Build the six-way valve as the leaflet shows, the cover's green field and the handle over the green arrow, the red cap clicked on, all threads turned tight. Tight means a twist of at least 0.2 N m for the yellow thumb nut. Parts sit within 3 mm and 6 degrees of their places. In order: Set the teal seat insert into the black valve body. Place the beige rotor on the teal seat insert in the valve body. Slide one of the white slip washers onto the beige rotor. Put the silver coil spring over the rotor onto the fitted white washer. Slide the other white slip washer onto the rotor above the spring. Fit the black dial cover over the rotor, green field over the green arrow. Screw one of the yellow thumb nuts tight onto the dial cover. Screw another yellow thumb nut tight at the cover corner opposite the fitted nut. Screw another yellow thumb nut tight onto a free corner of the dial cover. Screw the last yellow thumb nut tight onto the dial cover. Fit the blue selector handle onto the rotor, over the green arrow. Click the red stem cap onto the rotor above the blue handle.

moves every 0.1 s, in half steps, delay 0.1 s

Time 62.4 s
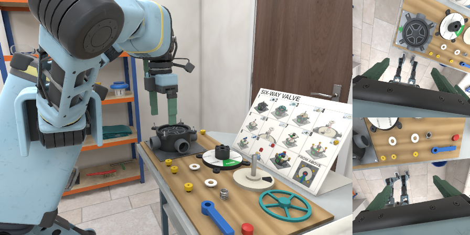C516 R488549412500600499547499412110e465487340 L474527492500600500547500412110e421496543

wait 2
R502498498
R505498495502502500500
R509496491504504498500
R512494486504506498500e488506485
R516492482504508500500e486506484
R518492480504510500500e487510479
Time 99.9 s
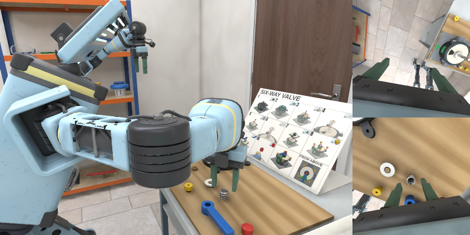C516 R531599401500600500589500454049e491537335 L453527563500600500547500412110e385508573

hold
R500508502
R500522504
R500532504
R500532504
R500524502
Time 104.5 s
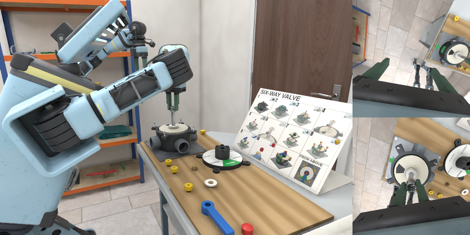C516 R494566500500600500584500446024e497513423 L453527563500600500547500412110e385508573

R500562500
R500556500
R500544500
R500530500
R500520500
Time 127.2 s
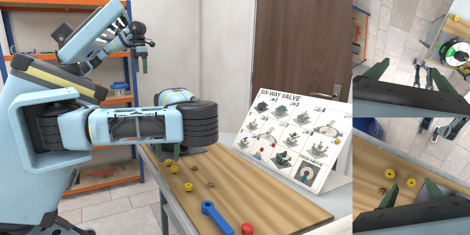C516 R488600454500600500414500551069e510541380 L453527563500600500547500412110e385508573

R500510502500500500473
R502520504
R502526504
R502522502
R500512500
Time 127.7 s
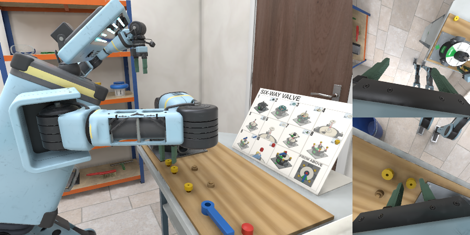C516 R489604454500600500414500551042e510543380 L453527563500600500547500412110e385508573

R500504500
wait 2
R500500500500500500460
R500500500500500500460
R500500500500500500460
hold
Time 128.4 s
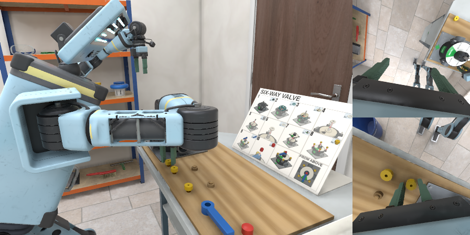C516 R489605454500600500414500551026e510544380 L453527563500600500547500412110e385508573

R500496500
R500476500
R498454502
R496432515500496500500e500462514
R489418529500492500500e498452534
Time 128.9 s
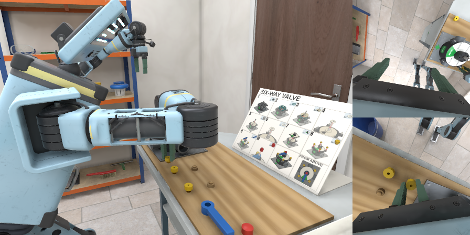C516 R489600455500600500414500551025e510542380 L453527563500600500547500412110e385508573

R485416544500490500500e498452547
R482422555500490500500e495456559
R479434563500490500500e492462569
R476446571500488500500e487468576
R474466582500488500500e484480585
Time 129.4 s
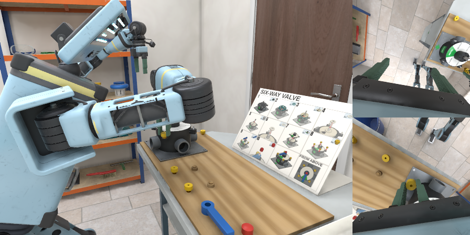C516 R484577469500600500409500542025e508528398 L453527563500600500547500412110e385508573

R471486590500490500500e479492593
R471496594500490500500e473496594
R471500594502490500500e468496588
R471500592502492500500e462498587
R472502588502492500500e460502581
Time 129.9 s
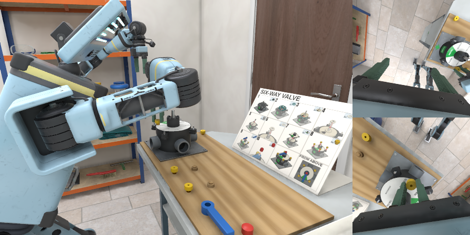C516 R477574492500600500406500534025e502526419 L453527563500600500547500412110e385508573

R479508573500492500500e464506565
R484508554502492500500e472506548
R491506527e485500524
Re497502506
R500500500500500500500
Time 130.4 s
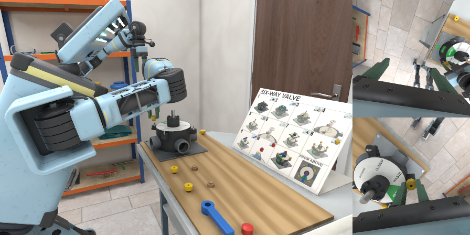C516 R472575509500600500404500527025e494527435 L453527563500600500547500412110e385508573

hold
hold
R502510502
R502518504
R502520502
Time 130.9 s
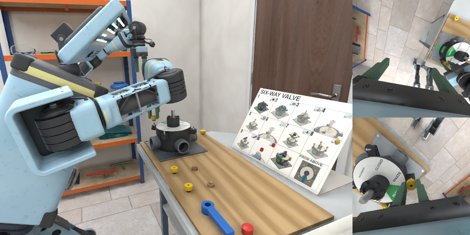C516 R472576509500600500404500527025e494527435 L453527563500600500547500412110e385508573

R500516500
R502516500
R502520500500508500500
R502510500500546500500
R504506500498586498500e496488502
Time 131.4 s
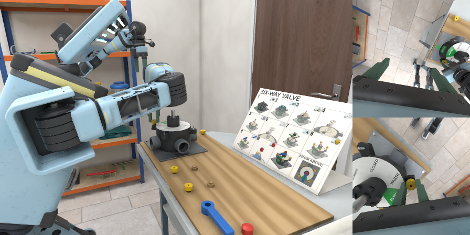C516 R472581510500600500406499534025e494530435 L453527563500600500547500412110e385508573

R504506500498606500500
R502506500498612500500
R502506500498612500500e498488500
R502506500498610500500
R502506500498610500500e496484498
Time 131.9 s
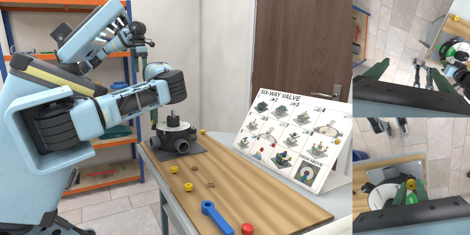C516 R472581510500600501477499597025e494527435 L453527562500600500547500412110e385507573

R502506500498612502500
R502506500498612502500
R502504500498610500500e496486498
R502504500498610500500
R502504500498612502500e494482501
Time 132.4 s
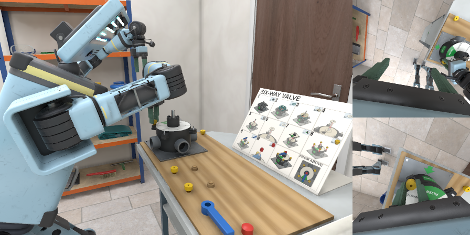C516 R472581510500600501572499570025e493523435 L453527563500600500547500412110e385508573

R502504500498612502500
R502504500498610502500
R502504500498610502500e494482499
R502504500498610502500
R502504500498612502500
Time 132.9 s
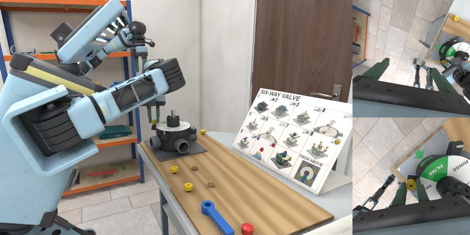C516 R472581509500600500597500474025e491518435 L453527563500600500547500412110e385508573

R502504500500612502500e492482501
R502504500500612502500
R502504500500612502500e490480501
R502504500500610502500
R502504500500610502500e486476504
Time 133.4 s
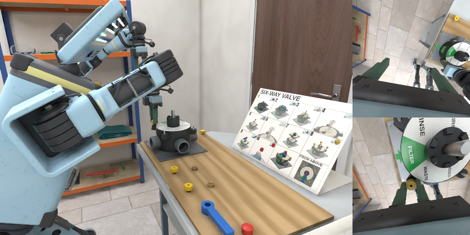C516 R472581509500600500526500403025e488512435 L453527563500600500547500412110e385508573

R502504500500610502500
R502504500500610500500
R502504500498612500500e481476506
R502504500498604502500
R502504500500566500500
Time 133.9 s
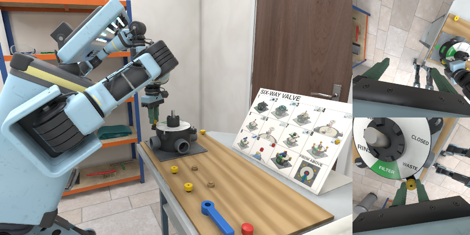C516 R472581509500600500431500428025e484506436 L453527563500600500547500412110e385508573

R502504500500524500500
hold
hold
R502504500500500500510
hold
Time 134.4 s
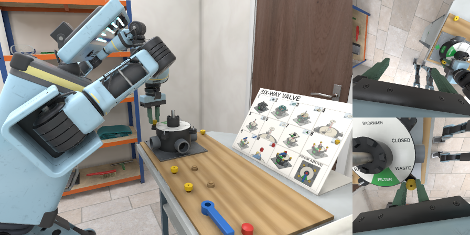C516 R472581509500600500418500443026e484505436 L453527563500600500547500412110e385508573

hold
hold
R500500500500492500500
R500500500500454500500e506508499
R500500500500412500500
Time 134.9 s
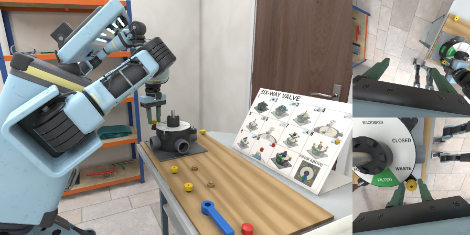C516 R472582509500600500422500437035e484506436 L453527563500600500547500412110e385508573

R500500500500394500500e516524498
R502500500500392498500
R500498500500390498500
R500498500500390500500e512522501
R500500500500390500500
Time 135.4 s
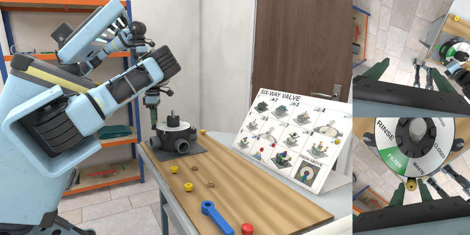C516 R472581509500600500512500401035e489513435 L453527563500600500547500412110e385508573

R500500500502390500500e512522499
R500502500502390500500
R500500500500390498500e508518499
R500500500500390498500
R498500500500390500500e506516499
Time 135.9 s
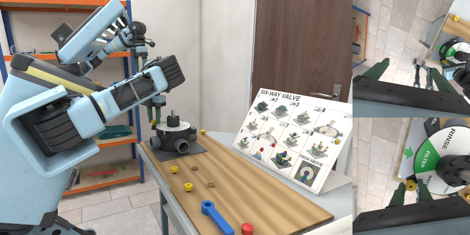C516 R472581509500600500587500451035e491518435 L453527563500600500547500412110e385508573

R500502498500390500500
R500498500502390500500e506518501
R500500500500390500500
R500500500500390498500e502512502
R500500500502390498500
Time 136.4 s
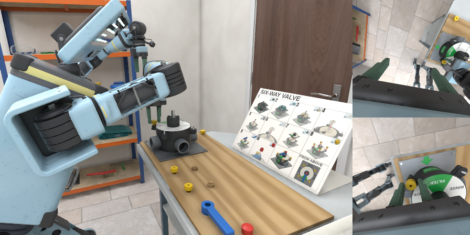C516 R472581509500600500586500551035e493523435 L453527563500600500547500412110e385508573

R500500502502390500500e502510502
R500502500500390500500
R500500500500390498500
R498500500502388498500e502514504
R498500500500388500500
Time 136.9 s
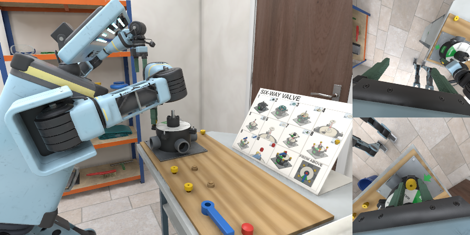C516 R472581510500600500499500600035e494527435 L453527563500600500547500412110e385508573

R500500500500390500500e502508500
R500500500500398500500
R500498500502436500500
R500500500
R502502500500498500500
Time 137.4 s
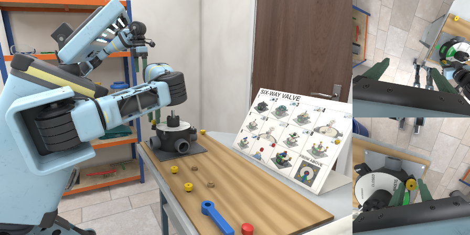C516 R472581510500600500420500560035e494530435 L453527563500600500547500412110e385508573

hold
R500500500500500500465
hold
hold
hold
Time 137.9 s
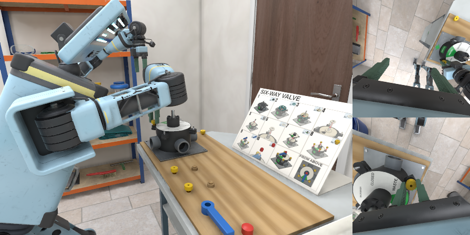C516 R472581510500600500420500560025e494530435 L453527563500600500547500412110e385508573

R500500498500508500500
R500500498500544500500e498492502
R500500498498582500500
R500500498498598500500e498488500
R500500498498600500500
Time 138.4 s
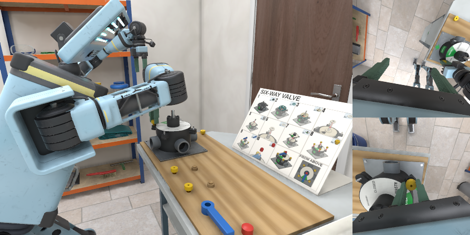C516 R472581510500600500443500582025e494529435 L453527563500600500547500412110e385508573

R500500498498602500500e494484503
R500500500498602502500
R500500500498602502500
R500500500498602502500e494484503
R500500500498602500500
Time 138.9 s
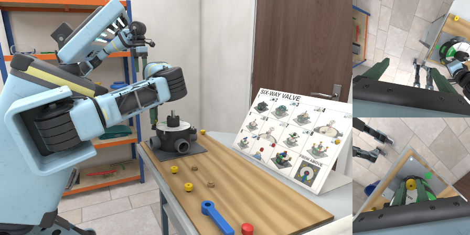C516 R472581509500600500544500590025e493524435 L453527563500600500547500412110e385508573

R500500500498602500500
R500500500498602502500e496488500
R500500500500602502500
R500500500500602502500e494484503
R500500502498602502500
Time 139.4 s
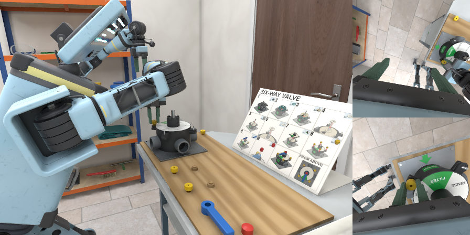C516 R472581509501600500597499524025e492521435 L453527563500600500547500412110e385508573

R500500502500602502500e492480501
R502500502500602502500
R502500502500602502500
R502500502500600502500e494484499
R502500502500600502500
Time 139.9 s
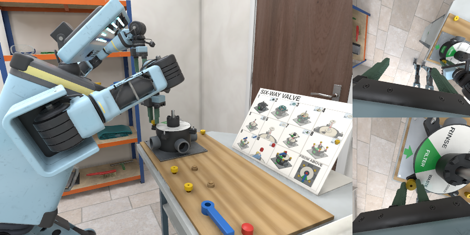C516 R472581509500600500568499427025e490516435 L453527563500600500547500412110e385508573

R502500502500602500500e490478499
R502500502500604500500
R502500500500602500500e488476499
R502500500500602500500
R502500500500602500500e484474500
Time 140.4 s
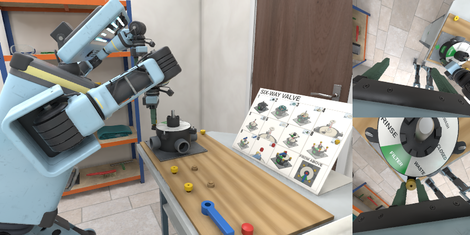C516 R472581509500600500488500401025e487511435 L453527563500600500547500412110e385508573

R502500500500602500500
R502500500500594502500
R502500500500558500500
R502500500500520500500
hold
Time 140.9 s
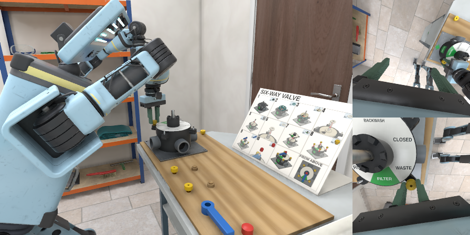C516 R472581510500600500418500442025e484506436 L453527563500600500547500412110e385508573

hold
R502500500500500500510
hold
hold
hold
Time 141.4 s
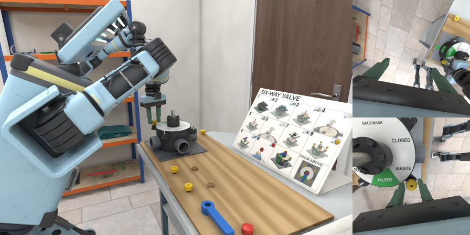C516 R472581510500600500418501443035e484506436 L453527563500600500547500412110e385508573

R498500500500474500500e500500502
R498500500500430500500
R500500500500400500500
R502502500500392498500e516526498
R502500500500390498500
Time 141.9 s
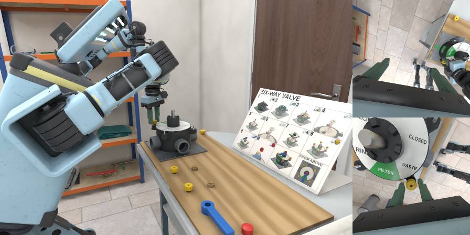C516 R472581510500600500460500408035e487510435 L453527563500600500547500412110e385508573

R500500498500390500500e512522501
R500498500500390500500
R500500500500390500500
R500502500502390500500e510518499
R500502500502390500500
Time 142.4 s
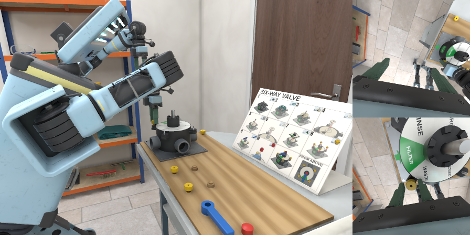C516 R472581510500600500559500420035e490516435 L453527563500600500547500412110e385508573

R500500500500390498500
R500500500500390498500e506520501
R500500500500390500500
R500500500500390500500e504512500
R500500500502390500500
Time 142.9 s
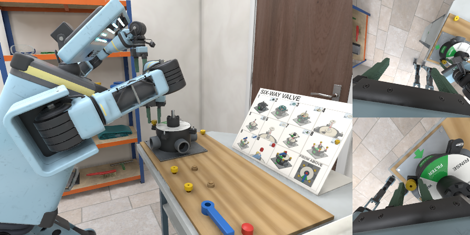C516 R472581510500600500600500501035e492521435 L453527563500600500547500412110e385508573

R500500500502390498500
R500502500500390498500e504516500
R500500500500390500500
R500500500500388500500e502512502
R500500500502390498500
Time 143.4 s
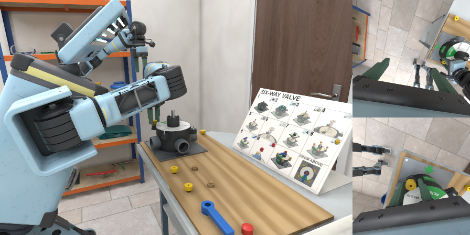C516 R472581510500600500549500587035e493525435 L453527563500600500547500412110e385508573

R498500500502390498500e504510498
R500500500500390500500
R500500500500390500500e502508500
R500502500500390500500
R500500500500414498500
